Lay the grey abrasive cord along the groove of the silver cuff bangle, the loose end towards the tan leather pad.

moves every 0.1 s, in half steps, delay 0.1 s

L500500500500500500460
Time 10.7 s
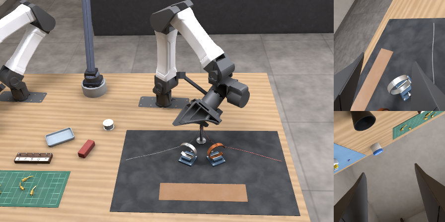C539 R325688492513546412595469498075 L500682459440545433474568569075

L496502498498508494460
L490506498497518484464
L482508497491534471500
L473508496487550459500
L465510498482560450500
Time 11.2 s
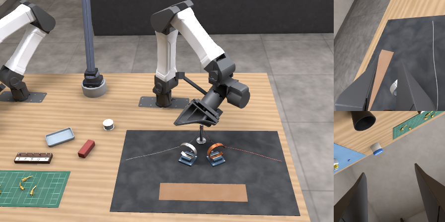C539 R325688492513546412595469498075 L499682458439546436483571568032

L460512505479566444500
L458514509477568441500
L458512512476568440500
L462510511476570440500
L465510511473570439500
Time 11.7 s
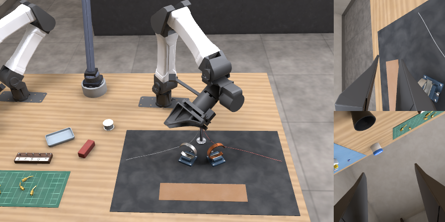C539 R325688492513546412595469498075 L491682456434558451530579553032

L466510510471572441500
L469510510471572443500
L469508510469572445500
L472504508468574446500
L476504502462574446500
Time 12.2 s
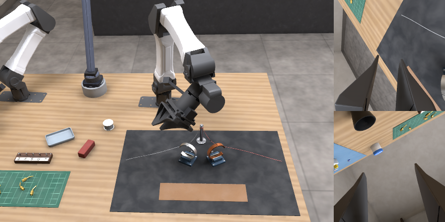C539 R325688492513546412595469498075 L483683456437570466569570518032

L478506492459574445500
L479518494458574447500
L477532501460574450500
L478544502460576450500
L480552498457576452500
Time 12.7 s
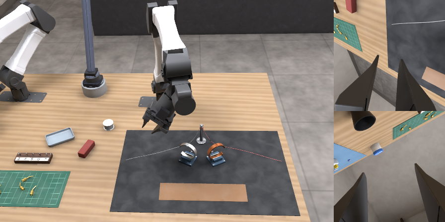C539 R325688492513546412595469498075 L475686456444580478582550473032

L482562497457578452500
L484568490454578455500
L486568483453578456500
L485566479450578459500
L487556475452572462500
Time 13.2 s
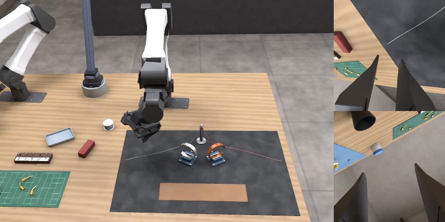C539 R325688492513546412595469498075 L468699459455588486568524431032

L490544472455562468500
L496526470463546474500
L503510469470530483500
hold
L506494476
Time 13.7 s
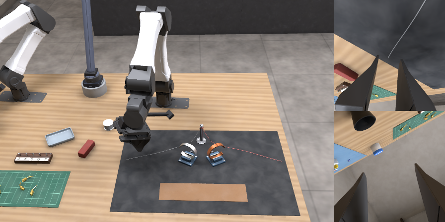C539 R325688492513546412595469498075 L465707458463592485546504411032

hold
L500502484492502491500
L494514477498498486500
L491528474502496477500
L491540471505494472500
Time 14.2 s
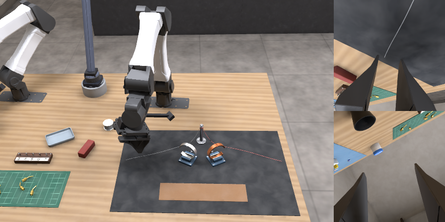C539 R325688492513546412595469498075 L465707457466593484544500410032

L499550480508494472500
L509556498509494477500
L512552505507494484500
L511546504
L507540502
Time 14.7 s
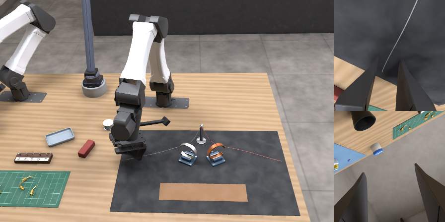C539 R325688492513546412595469498075 L464715456477597490544501410032

L505534503
L505534503
hold
L505534503502498496468
hold
hold
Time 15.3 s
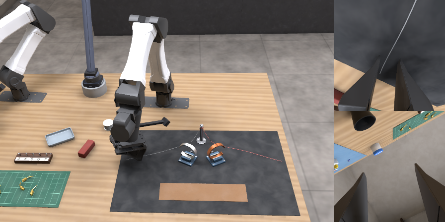C539 R325688492513546412595469498075 L465716455479597487545498411017

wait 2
L499510514506502500500
L491474511502506509500
L485442507500508513500
L484414506497510518500
L478384495492512522500
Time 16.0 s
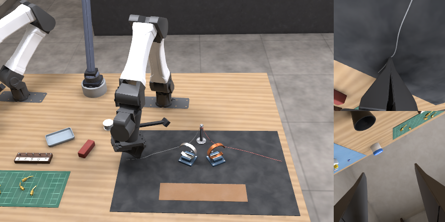C539 R325688492513546412595469498075 L465715456478597488545499411000

L475366482488512526500
L475376477491512526500
L478402477498510523500
L482432476505504519500
L490456472510494515500
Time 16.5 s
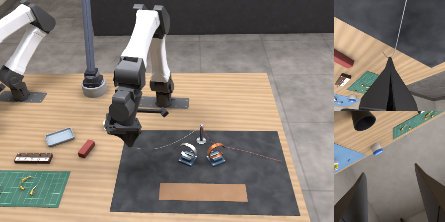C539 R325688492513546412595469498075 L461695449466592481541497409000

L498476463512488511500
L504492455513482510500
L507496455512482508500
L504492455509482508500
L498492463
